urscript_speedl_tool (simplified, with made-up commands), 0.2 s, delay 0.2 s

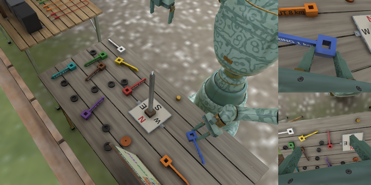R 105 737 1011, -3 100 -2, 71 1 -70, 110. L 282 1091 522, -71 67 -20, -27 0 96, 43. Base. Camera 1871, -1 81 58, 100 1 0

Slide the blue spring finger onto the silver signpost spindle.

right: speedl(in_tool([-0.094, -0.061, 0.018, -0.02, 0.05, -0.35]), a=5)
right: rq_move(0)
left: speedl(in_tool([0.125, -0.024, -0.205, -0.16, -0.21, 0.04]), a=5)
left: rq_move(178)
set_base([0.000, 0.000, 0.00])
